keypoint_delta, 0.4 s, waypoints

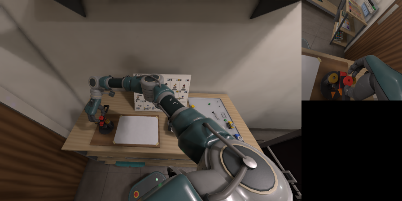R -317 551 324, 0 100 0, -44 -1 -90, 29, tips 15 25 124, 24 69 125, 6 69 125, -10 40 66, -22 39 59. Base. Head -29 50. Camera 702, 0 77 64, 100 0 0

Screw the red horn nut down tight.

R501500501503500504500500496t499501500m500501500r500500500l500500500 B500500500 E500500
